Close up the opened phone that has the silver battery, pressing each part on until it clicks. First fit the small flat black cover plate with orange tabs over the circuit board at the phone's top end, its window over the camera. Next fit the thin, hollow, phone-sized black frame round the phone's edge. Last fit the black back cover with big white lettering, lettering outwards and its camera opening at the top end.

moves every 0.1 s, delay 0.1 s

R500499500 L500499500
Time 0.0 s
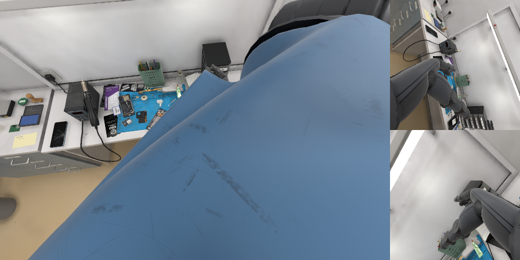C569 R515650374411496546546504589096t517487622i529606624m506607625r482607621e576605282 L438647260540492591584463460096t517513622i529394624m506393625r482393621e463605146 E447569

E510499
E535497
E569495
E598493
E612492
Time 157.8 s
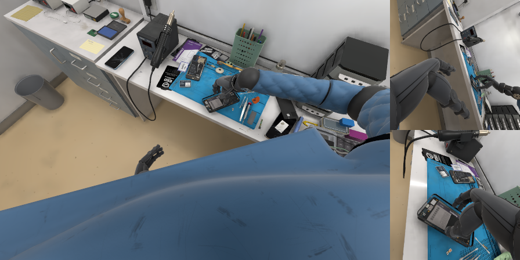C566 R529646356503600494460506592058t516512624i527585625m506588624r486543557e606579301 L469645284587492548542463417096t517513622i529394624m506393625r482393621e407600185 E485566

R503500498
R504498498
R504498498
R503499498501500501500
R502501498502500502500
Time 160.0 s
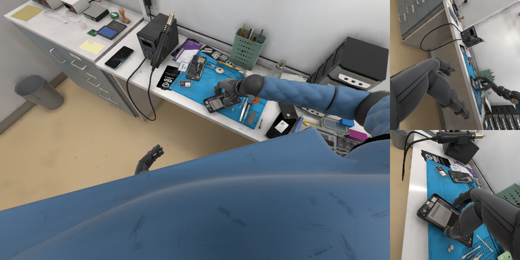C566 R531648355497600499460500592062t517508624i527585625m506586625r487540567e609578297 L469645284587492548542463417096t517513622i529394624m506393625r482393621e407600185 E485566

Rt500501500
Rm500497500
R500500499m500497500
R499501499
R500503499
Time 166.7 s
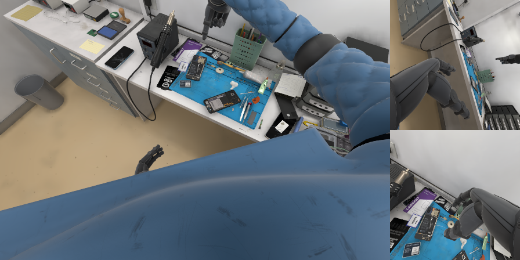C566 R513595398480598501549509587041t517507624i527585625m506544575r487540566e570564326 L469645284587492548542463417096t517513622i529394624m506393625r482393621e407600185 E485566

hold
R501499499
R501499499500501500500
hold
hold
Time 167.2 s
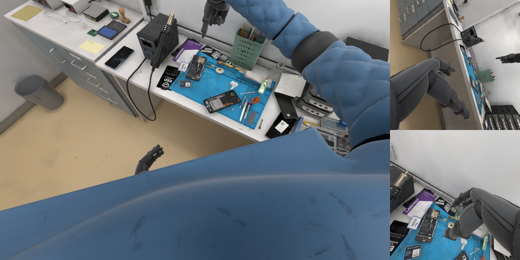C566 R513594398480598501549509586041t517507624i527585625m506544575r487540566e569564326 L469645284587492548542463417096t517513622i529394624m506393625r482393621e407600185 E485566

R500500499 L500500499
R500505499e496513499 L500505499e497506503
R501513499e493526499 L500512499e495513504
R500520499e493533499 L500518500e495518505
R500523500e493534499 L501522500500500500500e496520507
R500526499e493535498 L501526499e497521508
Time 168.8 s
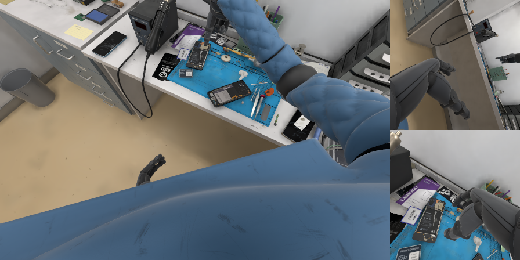C566 R516600388480598501549509586041t517507624i527585625m506544575r487540566e565584315 L472650273587492548542463417096t517513622i529394624m506393625r482393621e406602181 E485566

R500514499e492529502 L500516500e496518504
R501509498e491526502 L500511500e495515502
Re491517500 L501505499e496508502
L501500499e498502502
Le500500502
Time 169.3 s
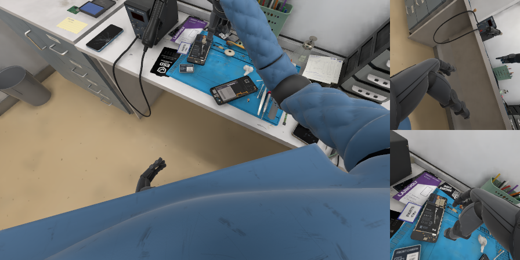C566 R517590387480598501550509586041t517507624i527585625m506544575r487540566e562579315 L472641273588492548542463417096t517513622i529394623m506393625r482393621e404592182 E485566

hold
hold
hold
Re505497502
Re513491506
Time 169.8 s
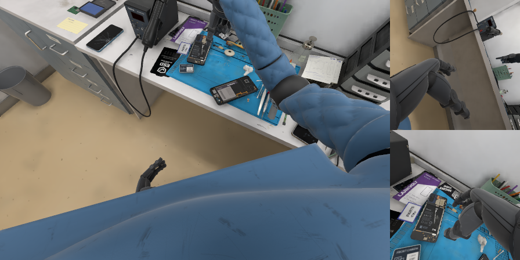C566 R517590387480598501550509586041t517507624i527585625m506544575r487540566e562579316 L472641273588492548542463417096t517513622i529394624m506393625r482393621e404592182 E485566

Re519486509
R500499499e519484510
Re518483509
Re516483508
hold
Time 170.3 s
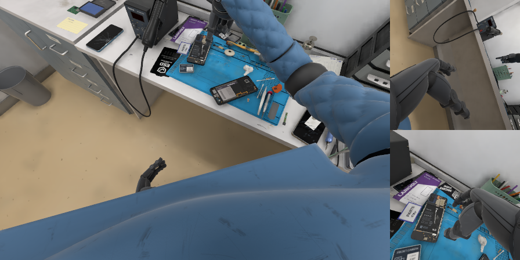C566 R517590387481598501550509586041t517507624i527585625m506544575r487540566e572570320 L472640273588492548542463417096t517513622i529394623m506393625r482393621e404592182 E485566

R501499499
hold
hold
R502498506500501501500
R504497514500503501500
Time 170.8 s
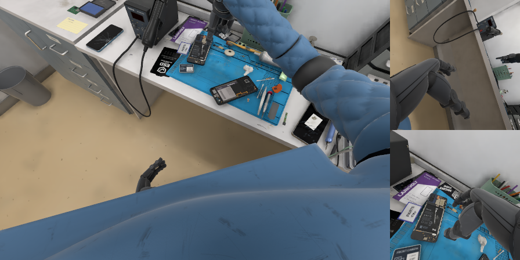C566 R518590389480598501551509586041t517507624i527585625m506544575r487540566e573569321 L472641273588492548542463417096t517513622i529394623m506393625r482393621e404592182 E485566

R507496522500506501500
R509496529500509502500
R511496536500511502500
R513498539500511502500
R515501534500509502500
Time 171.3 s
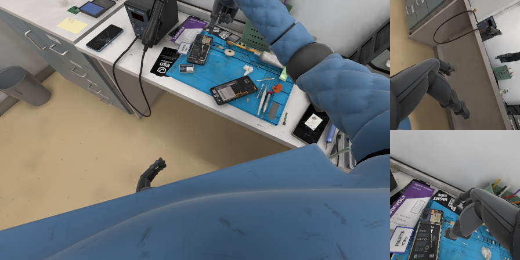C566 R523589408477597503564513575041t517507624i527585625m506544575r487540566e565562325 L472641273588492548542463417096t517513622i529394623m506393625r482393621e404592182 E485566

R515503527500506501500
R511503519
R508502512
R504501505
hold
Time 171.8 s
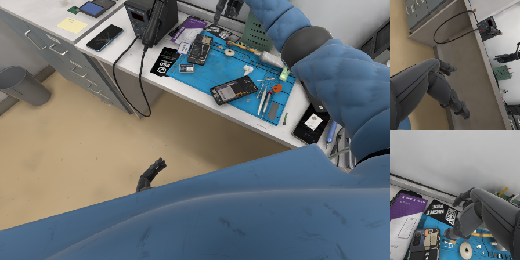C566 R527591415476597504567513573041t517507624i527585625m506544575r487540566e561557327 L472641273588492548542463417096t517513622i529394623m506393625r482393621e404592182 E485566

hold
R504503502
R509510505
R513517508
R515522510
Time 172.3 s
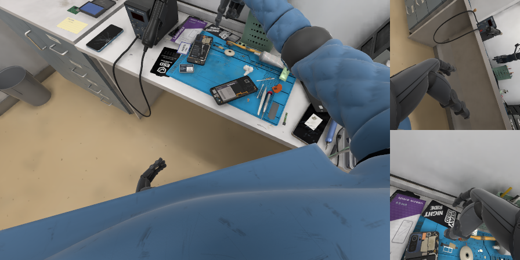C566 R531596418477597504567513573041t517507624i527585625m506544575r487540566e561557327 L472641273588492548542463417096t517513622i529394623m506393625r482393621e404592182 E485566

R511525508
R505524504
R501518501
R498511500
R499509500
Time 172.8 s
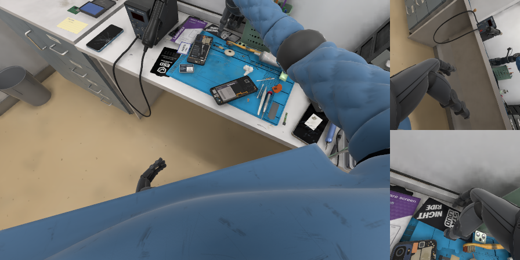C566 R533607421476597504567513573040t517507624i527583625m506544575r487540566e558558327 L472641273588492548542463417096t517513622i529394623m506393625r482393621e404592182 E485566

R500507500i500503500
Ri500504500
R501503499500500501500i500505500
Ri501506499
Rt500501500
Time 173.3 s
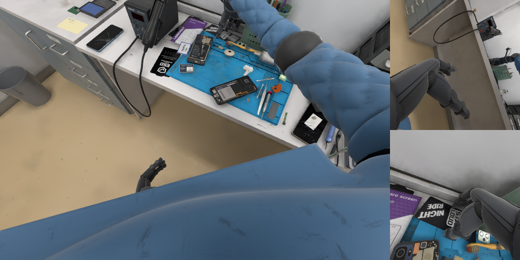C566 R532608421476597506567512573040t517506624i527582625m506544575r487540566e558559327 L472641274588492548542463417096t517513622i529394623m506393625r482393621e404592182 E485566

Rt500499500i500500499
R502503500499500500500t500501500i500499500
Rt500504500i499495500m500500498r500500499
Rt501507500i500495500m500500497r500500497
Rt501509500i500495500
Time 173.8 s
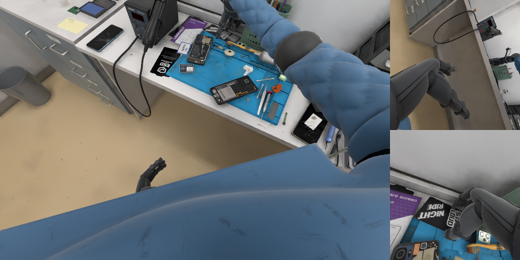C566 R532608422476597506567512573039t516506624i527579625m506544574r487540565e558559327 L472641274588492548542463417096t517513622i529394623m506393625r482393621e404592182 E485566

Rt501508500i500495499m500500497r500500497
Rm500500497r500500497
hold
R500502498m500500497r500500497
R499498498
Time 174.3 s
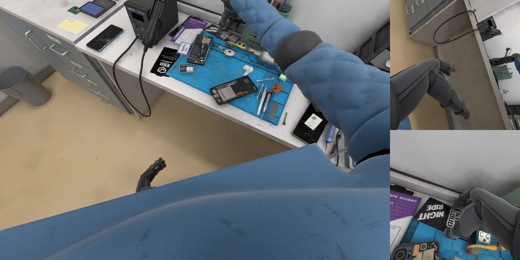C566 R532608422476597506567512573035t517509623i526578625m506544569r487540561e557559327 L472641273588492548542463417096t517513622i529394623m506393625r482393621e404592182 E485566

R498494500i500496500m500500497r500501498
R494492503
R490491504m500500497r500501499
R489491503m500501498r500501499
R490491502
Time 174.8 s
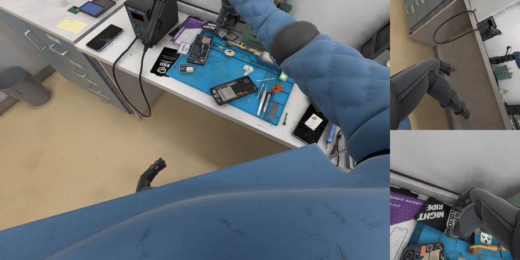C567 R527615417476597505567513573034t517510624i526577625m506544565r487542559e550563322 L472650266587492548542463417096t517513622i529394623m506393625r482393621e404602175 E485566

R492486498
R492481494
R495482493
R497486494
R498492496
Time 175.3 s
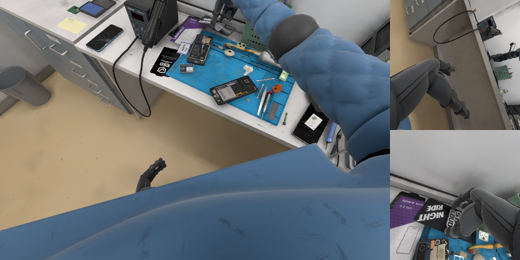C566 R525598422476597505567513573034t517510624i526577625m506545565r487542558e551552328 L472641273588492548542463417096t517513622i529394623m506393625r482393621e404592182 E485566

R500496497
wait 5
R501498498
hold
hold
hold
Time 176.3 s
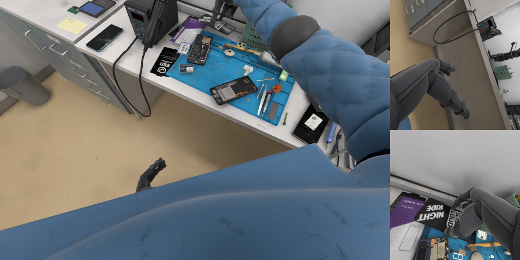C566 R525597422476597505567513573034t517510624i526577625m506545565r487542558e552552328 L472641273588492548542463417096t517513622i529394623m506393625r482393621e404592182 E485566

R496496492e504501500
R490493486
R484491478
R480490471500499500500
R487490465500494500500
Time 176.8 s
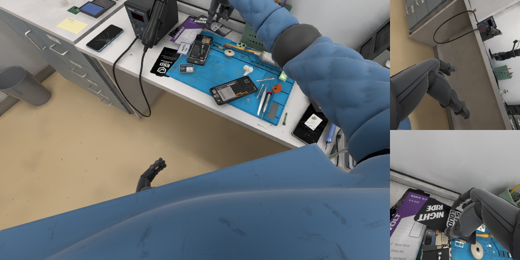C566 R518594413476597505567512574034t517510624i526577625m506545565r487542558e556558327 L472641273588492548542463417096t517513622i529394623m506393625r482393621e404592182 E485566

R495492461501488500500
R504495461501484500500
R510497462501482500500e540518488
R514498464501482500500e542513486
R515499465501481499500
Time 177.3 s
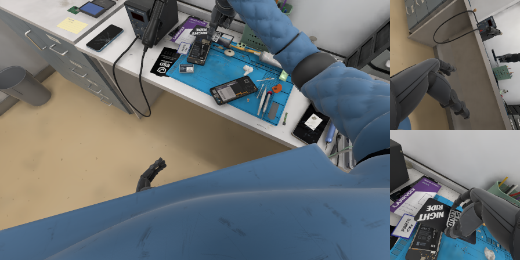C566 R520592393476597502544509590034t517510624i526577625m506545565r487542558e577569320 L472641273588492548542463417096t517513622i529394623m506393625r482393621e404592182 E485566

R515498466502481499500
R516499466502481500500
R516499466501481500500
R516499466501481500500
R515499466502481500500
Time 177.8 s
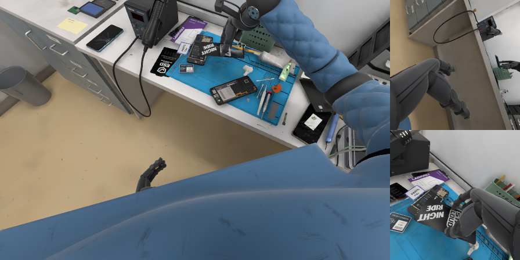C566 R528592374477597497510505599034t517510624i526577625m506545565r487542558e597573309 L472641273588492548542463417096t517513622i529394623m506393625r482393621e404592182 E485566

R515499466502482500500
R514500466502482499500e536489479
R513501467501482499500
R511504469501484500500
R509507472501486500500
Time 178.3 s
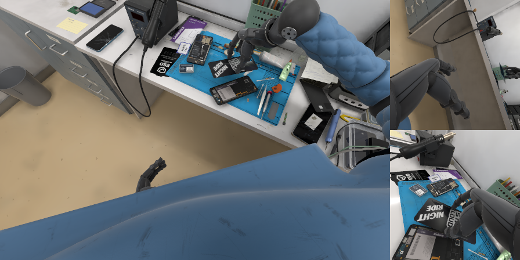C566 R535593356480598494477501597034t517510624i526577625m506545565r487542558e616567297 L472641273588492548542463417096t517513622i529394623m506393625r482393621e404592182 E485566

R506509478501490500500
R503508485500495500500
R501505491500498500500
hold
hold
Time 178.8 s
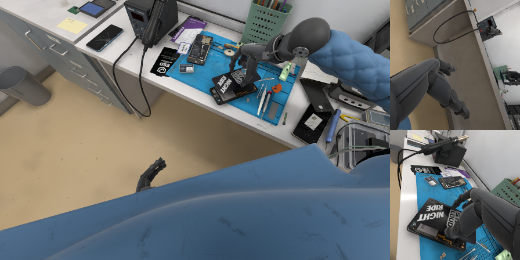C566 R537597349481598493467500595034t517510624i526577625m506545565r487542558e622565291 L472641273588492548542463417096t517513622i529394623m506393625r482393621e404592182 E485566

hold
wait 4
R499504495
R498510490
R498513490
R498513493
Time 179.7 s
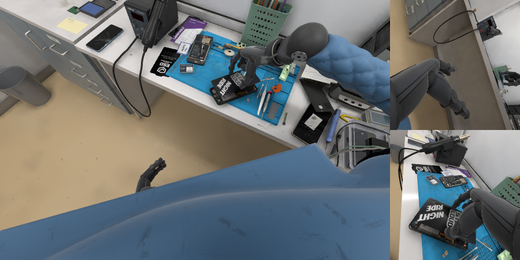C566 R536601347481598493467500595034t517510624i526577625m506545565r487542558e622566289 L472641273588492548542463417096t517513622i529394623m506393625r482393621e404592182 E485566

R499510496
R500506498
R500504499499500500500
R499504499
hold
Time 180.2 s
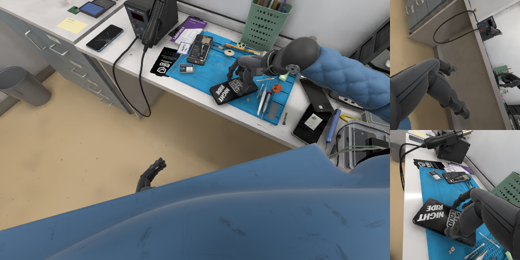C566 R536605346481598492467501595034t517510624i526577625m506545565r487542558e622568288 L472641273588492548542463417096t517513622i529394623m506393625r482393621e404592182 E485566

hold
hold
R501499499
R501499498
hold
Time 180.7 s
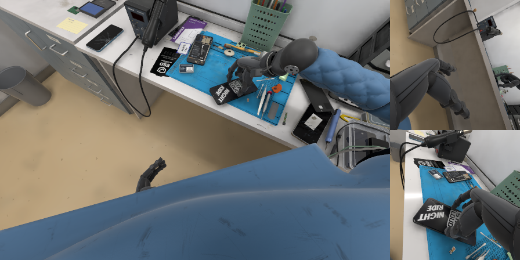C566 R536606346481598492467501595034t517511624i526578625m506545565r487542558e622568288 L472641273588492548542463417096t517513622i529394624m506393625r482393621e404592182 E485566

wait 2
R500498499t500502500i500498499m500500501
R500497499t500499500i500502500m500499504r500499503
R500496499t500496500i501507500m500500506r500499505
R500495499t500495500i501508500m500500506r500499505
R500495499t500496500m500500506r500499506
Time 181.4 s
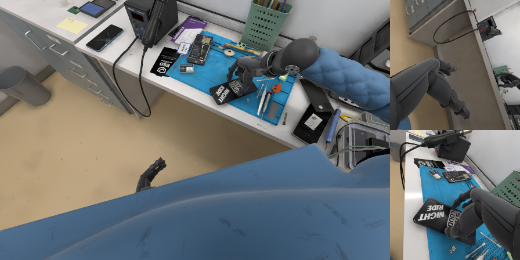C566 R536605346481598492467501595037t517509624i527582625m506544569r487541562e622567288 L472641273588492548542463417096t517513622i529394623m506393625r482393621e404592182 E485566

R500495499
hold
Rm500500501
hold
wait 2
R499499498503499495500t500502500i500496500
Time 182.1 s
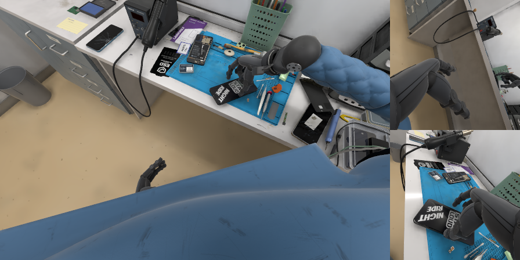C566 R536604346481598492467501595042t517506624i527586625m506544574r487540567e622567289 L472641273588492548542463417096t517513622i529394623m506393625r482393621e404592182 E485566

R499498497505499489500t500507500i499491500
R498498497506499488500t500511500i499489500
R498498498506498489500i499495500
R499498498504499493500t500498500
R500499499501500497500t501508499i499489498m500500499r500500499
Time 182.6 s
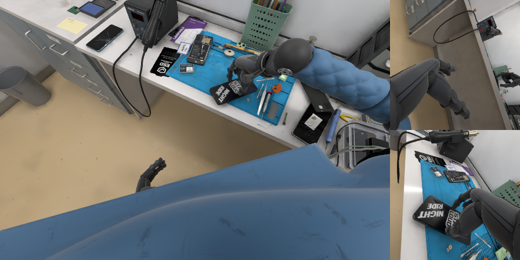C566 R536604345498600501465499594028t517516624i526577625m506544575r487540567e617570292 L472641273588492548542463417096t517513622i529394623m506393625r482393621e404592182 E485566

Rt500498500i500498500m500500501r500500501
R500501499t500503500r500500501
R500503499m500500501r500500501
R500505499t500501500
R500504499
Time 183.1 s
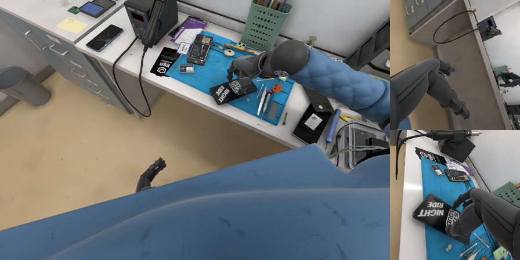C566 R536605345499600501465499594026t517517624i526575625m506544575r487540567e617571292 L472641273588492548542463417096t517513622i529394623m506393625r482393621e404592182 E485566

R500504499
R500505499t500502500
R500506499
R500507498
Ri500501501
Rt501504500
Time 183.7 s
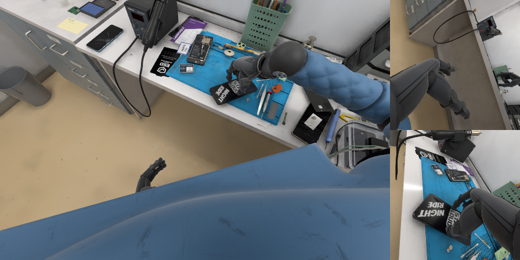C566 R536606346499600501465499594027t516516623i526574624m506544575r487540567e617571293 L472641274588492548542463417096t517513622i529394623m506393625r482393621e404592183 E485566

R501507498
R501508498i500502500
Rt501505500
R501509498
R501511498
